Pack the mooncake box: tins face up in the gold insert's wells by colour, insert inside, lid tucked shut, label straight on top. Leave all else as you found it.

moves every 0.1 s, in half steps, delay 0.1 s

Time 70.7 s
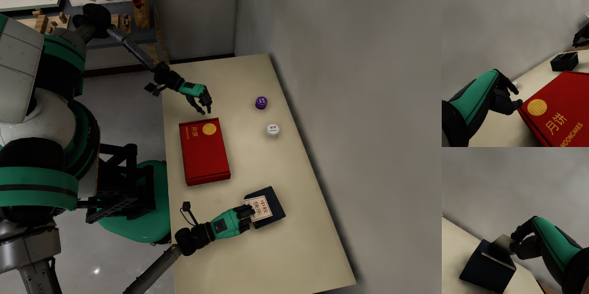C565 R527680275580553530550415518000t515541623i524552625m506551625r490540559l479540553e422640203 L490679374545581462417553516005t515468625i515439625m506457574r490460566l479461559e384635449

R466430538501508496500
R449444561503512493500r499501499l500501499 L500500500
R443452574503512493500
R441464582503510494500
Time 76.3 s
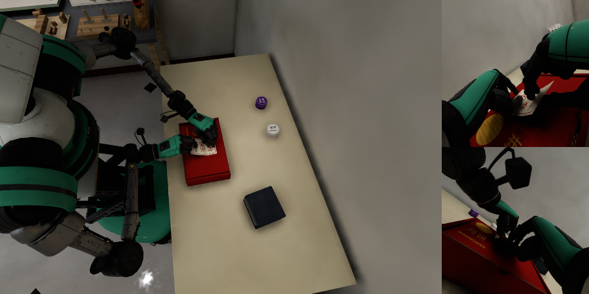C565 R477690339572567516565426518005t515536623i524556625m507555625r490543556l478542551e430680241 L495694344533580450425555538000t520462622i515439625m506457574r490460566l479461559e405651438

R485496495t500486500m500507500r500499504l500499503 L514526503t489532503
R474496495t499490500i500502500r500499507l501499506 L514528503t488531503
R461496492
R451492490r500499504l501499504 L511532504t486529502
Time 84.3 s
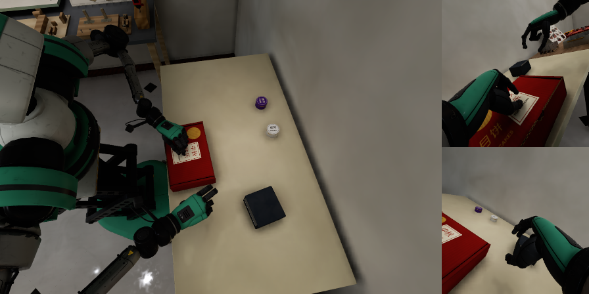C565 R490675287533582547577448537050t515514624i524579626m507579625r490540566l479539559e406614197 L466693334534581452423553536004t515466624i515439625m506456574r490460566l479461560e395651442

L504510503
L510494500t498506502
L518480500t497507502
L526484503t497507502
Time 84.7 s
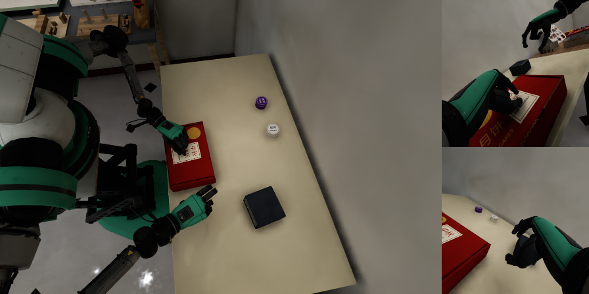C565 R490675287533582547577448537050t515514624i524579626m507579625r490540566l479539559e406614197 L466693335534581452423553536003t516466624i515439625m506456574r490460566l479461560e394652442

L527496505t499502500
L519514508t500499500
L509522508t501498499
L503520507
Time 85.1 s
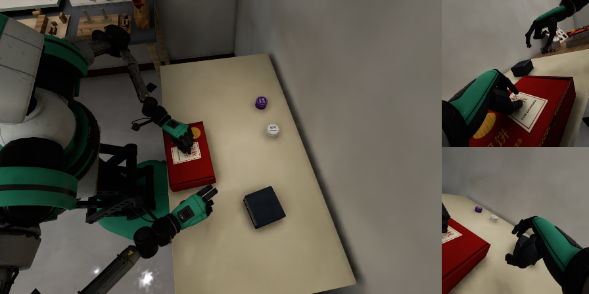C565 R490675287533582547577448537050t515514624i524579626m507579625r490540566l479539559e406614197 L471693335534581452423553536004t515466624i515439625m506456574r490460566l479461560e397651441

L509516506
L519510506t497506502
L529508508t496508502e515496497
L540508512t495510503e519494496
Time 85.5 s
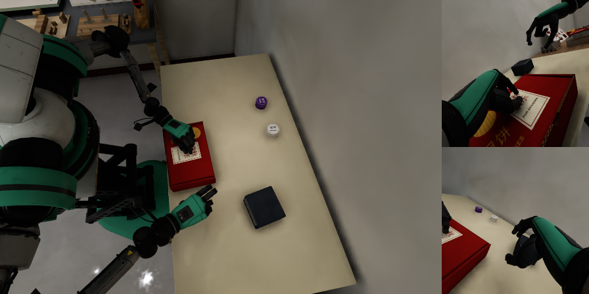C565 R490675287533582547577448537050t515514624i524579626m507579625r490540566l479539559e406614197 L473694336534581452423553536000t519461622i515439625m506456574r490460566l479461560e396651441

L546510517t494511503e521494496
L550510518t493513503e522496494
L551510518t491514503e522496494
L548510517t490515503e518496493
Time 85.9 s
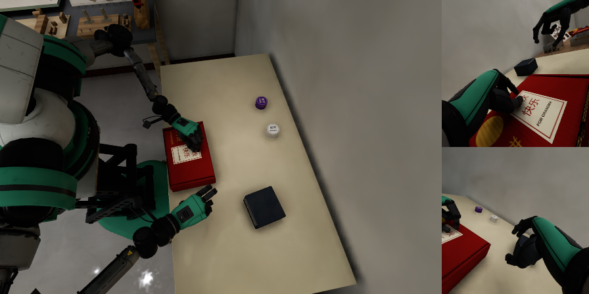C565 R490675287533582547577448537050t515514624i524579626m507579625r490540566l479539559e406614197 L481694339534581451424554536000t520462623i515439625m506456574r490460566l479461560e401650441

L540512516t489516503e515498495
L528508514t488517502e511498496
L518502510t488517502e508494500
L513484509t487517502e506484503
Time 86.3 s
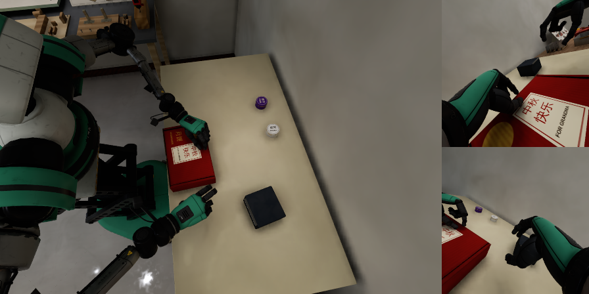C565 R490675287533582547577448537050t515514624i524579626m507579625r490540566l479539559e406614197 L487693341533581451424553536003t518465624i515439625m506456574r490460566l479461560e404648440

L505470505e505476507
L500474502e503480507
L498486500t502498500
Lt507490499
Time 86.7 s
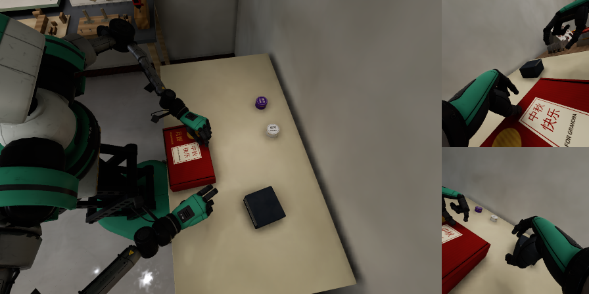C565 R490675287533582547577448537050t515514624i524579626m507579625r490540566l479539559e406614197 L488688341534581452423553536018t506480626i515439625m506456574r490460566l479461560e405644441

Lt508489499
Lt505492499
L483492491498502498500t503501499i500494500
L455478471496506497500t501509499i500489500
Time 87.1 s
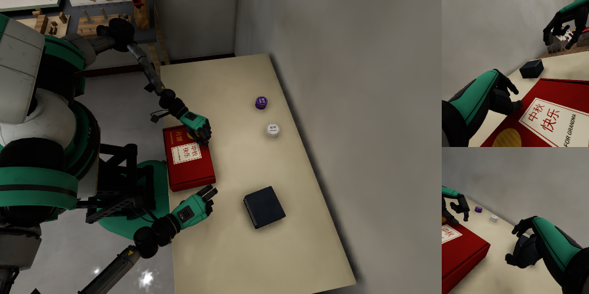C565 R490675287533582547577448537050t515514624i524579626m507579625r490540566l479539559e406614197 L488688341534581452423553536007t514469625i515439625m506456574r490460566l479461560e405644441

L427472455495508495500t501515500i500484500
L416476449493510495500t500514500i499487500
L412488450493510495500e473524501
L410498452495510495500t500504500i500497500e474528499
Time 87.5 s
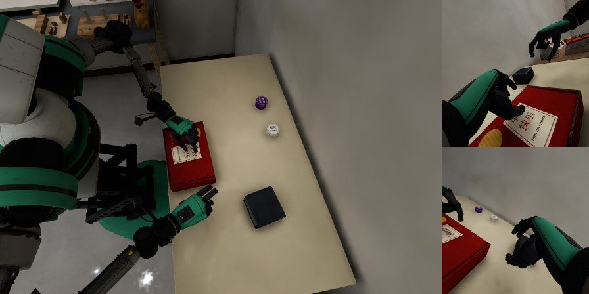C565 R490675287533582547577448537050t515514624i524579626m507579625r490540566l479539559e406614197 L474683332534578447427557538029t515484625i515422625m506456574r490460566l479461560e401647442

L409512456495508495500e468536496
L410526460495508495500e461544492
L414536471497506495500e453542493
L421544487500508492500e444534497
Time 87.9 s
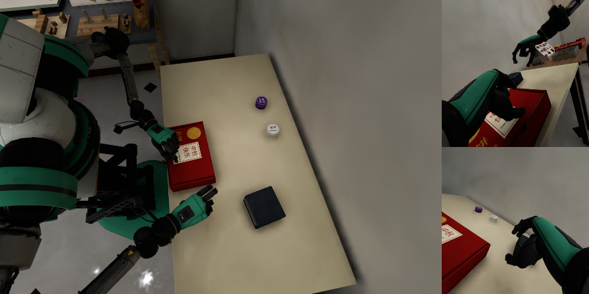C565 R490675287533582547577448537050t515514624i524579626m507579625r490540566l479539559e406614197 L456687324534575443432561540032t515486625i515421625m506456574r490460566l479461560e395653441

L450548507502506490500e449520502
L489546524506506491500e465506503
L519536528507502493500e483498503
L530520522e500496502
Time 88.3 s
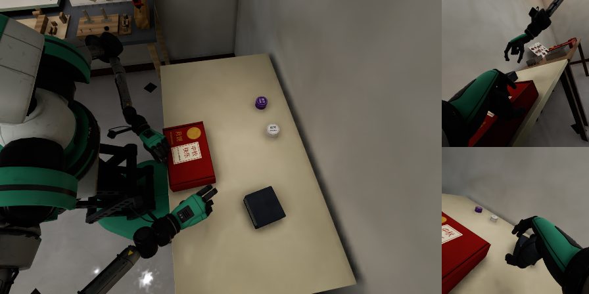C565 R490675287533582547577448537050t515514624i524579626m507579625r490540566l479539559e406614197 L448696326536574443437564544033t515486625i515421625m506456574r490460566l479461560e385658441

L532506512
L537500511
L540498512
L548500515
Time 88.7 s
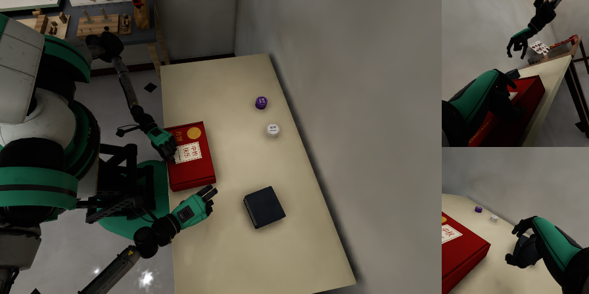C565 R490675287533582547577448537050t515514624i524579626m507579625r490540566l479539559e406614197 L455697329537574444437564544034t517487625i515421625m506456574r490460566l479461560e386658441

L552500516t498498500
L551500518t497498500
L544500515
L535500511t497498499
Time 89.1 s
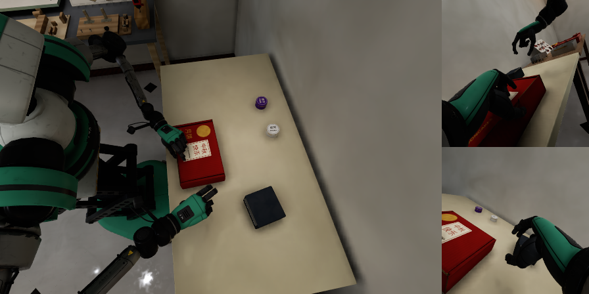C565 R490675287533582547577448537050t515514624i524579626m507579625r490540566l479539559e406614197 L465697332537575444437564544033t517487625i515421625m506456574r490460566l479461560e389657440

L517494505t496498499
L498488500
L482470499t497498500
L478450508
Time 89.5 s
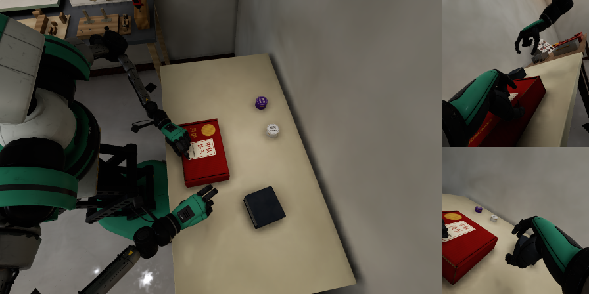C565 R490675287533582547577448537050t515514624i524579626m507579625r490540566l479539559e406614197 L467696333537574444437564544032t513485624i515421625m506456574r490460566l479461560e391656440

L484444531498494502500t501500500e476450528
L498452563491484502500t502501500e450454529
L506464585489476504500
L510470594489472506500
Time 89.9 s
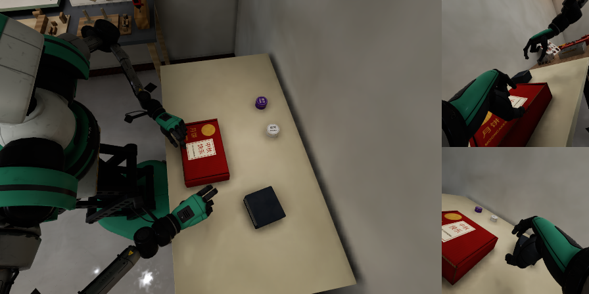C565 R490675287533582547577448537050t515514624i524579626m507579625r490540566l479539559e406614197 L465686341540573445434565538032t514485624i515421625m506456574r490460566l479461560e386648445

L514472596489472506500
L516476597491472504500
L517482599495474505500
L519488600499476506500
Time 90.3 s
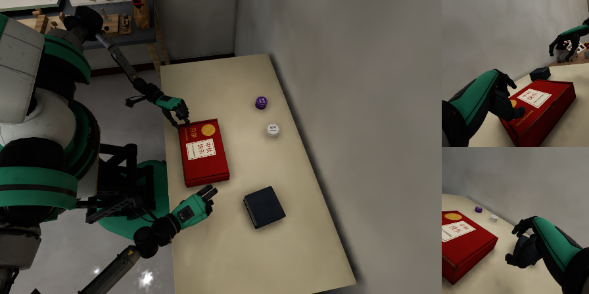C565 R490675287533582547577448537050t515514624i524579626m507579625r490540566l479539559e406614197 L468680361548571448426564520032t515485624i515421625m506456574r490460566l479461560e373638449

L515490601502480509500
L507490601506480509500
L499484602508480510500
L491480598510480510500
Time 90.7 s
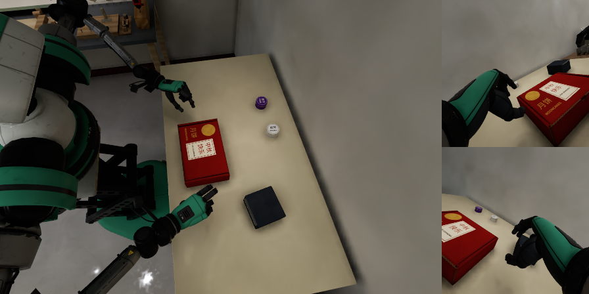C565 R490675287533582547577448537050t515514624i524579626m507579625r490540566l479539559e406614197 L470678382550575457420559510032t515485624i515421625m506456574r490460566l479461560e366624450

L488476593510482510500
L485476587510484510500
L487482565509488508500
L492492533
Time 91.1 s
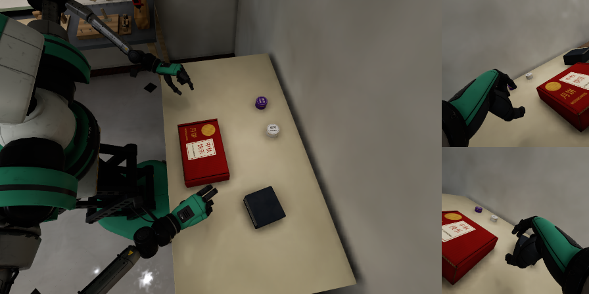C565 R490675287533582547577448537050t515514624i524579626m507579625r490540566l479539559e406614197 L468674400549581468415553504032t515486624i515421625m506456574r490460566l479461560e358608448

hold
hold
L500500500
hold
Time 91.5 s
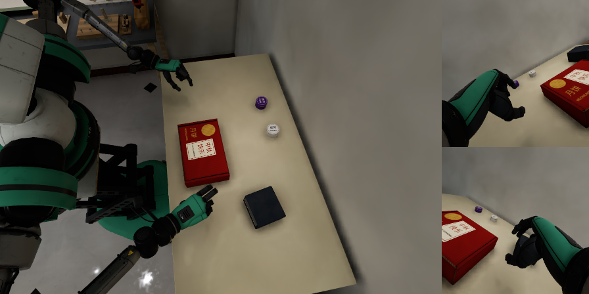C565 R490675287533582547577448537050t515514624i524579626m507579625r490540566l479539559e406614197 L467673403549582470415552503032t515486624i515421625m506456574r490460566l479461560e356605446

hold
hold
hold
hold
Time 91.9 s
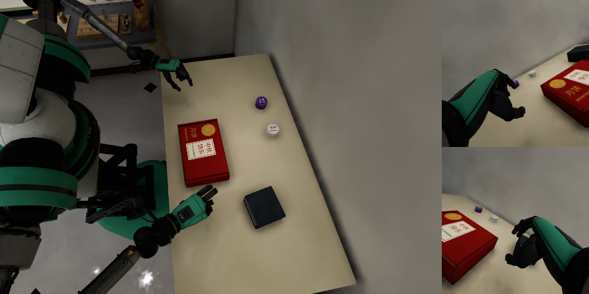C565 R490675287533582547577448537050t515514624i524579626m507579625r490540566l479539559e406614197 L467673403549582470415552503032t515486624i515421625m506456574r490460566l479461560e356605446

hold
hold
hold
hold
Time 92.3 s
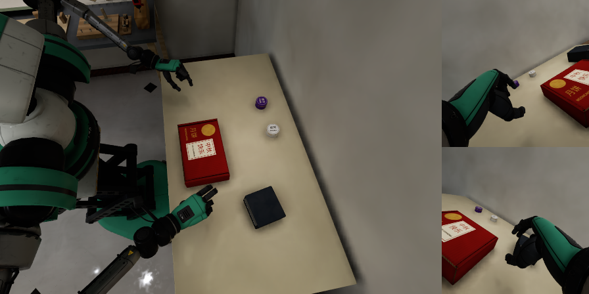C565 R490675287533582547577448537050t515514624i524579626m507579625r490540566l479539559e406614197 L467673403549582470415552503032t515486624i515421625m506456574r490460566l479461560e356605446

done
